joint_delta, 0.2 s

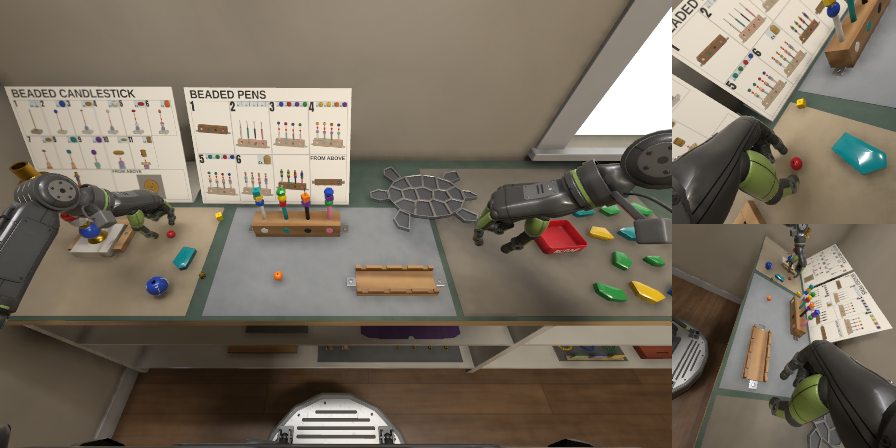R joints 82 81 -80 116 114 -64 -40, 381 -279 173, -1 0 -100, 35 94 0, 16, tips 15 25 124, 15 69 125, 7 43 74, -10 40 66, -21 39 59. L joints 28 54 -15 78 75 -67 -34, 523 431 43, 1 0 -100, -87 50 -1, 19, tips 15 -23 124, 15 -71 125, 7 -43 74, -10 -40 66, -22 -39 59. Torso joints 402. Base. Head 0 50. Camera 99 0 564, 64 0 -77, 0 -100 0

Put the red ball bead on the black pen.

R500500500500500500500499t500500501i500500501m500500500r500501500l500500499 L496493497496495509497501t500500500i500500500m500500500r499500500l500500500 B500500500
